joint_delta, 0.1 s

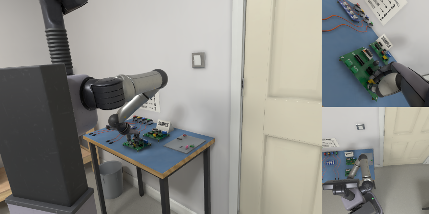R joints 97 24 43 127 38 83 -34, 385 -70 31, 4 -2 -100, 90 -43 5, 5, tips 12 31 104, 19 48 104, 5 48 104, -8 36 47. Torso joints 748. Base. Camera -525 -531 495, 92 29 -25, 28 -96 -7

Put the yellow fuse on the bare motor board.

R499500499500499501501503t500499500i500501500m500502501r500500500 B500500500
